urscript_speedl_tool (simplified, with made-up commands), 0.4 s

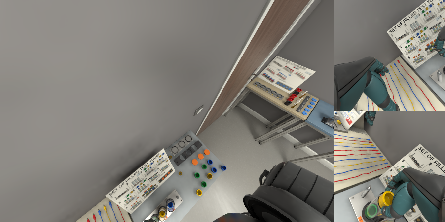R -82 903 -196, 0 100 1, -92 0 39, 34, tips 15 21 124, 24 69 126, 6 70 125, -10 43 56. L -247 815 -354, 0 100 0, 59 0 -81, 96, tips 15 12 123, 21 -106 124, 4 -106 125, -13 -107 122. Base. Camera 1058, 0 83 56, 100 0 0

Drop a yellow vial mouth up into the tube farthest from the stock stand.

right: speedl(in_tool([-0.006, -0.004, -0.001, 0.00, 0.00, 0.00]), a=5)
right: rq_move(133)
right: set_thumb([-0.002, -0.035, 0.001])
right: set_index([0.001, 0.030, 0.001])
right: set_middle([0.000, 0.026, 0.001])
right: set_ring([0.000, -0.004, 0.005])
left: speedl(in_tool([0.000, 0.000, 0.000, 0.00, 0.00, 0.00]), a=5)
left: rq_move(0)
left: set_thumb([0.000, 0.000, 0.000])
left: set_index([0.000, 0.000, 0.000])
left: set_middle([0.000, 0.000, 0.000])
left: set_ring([0.000, 0.000, 0.000])
set_base([0.000, 0.000, 0.000])
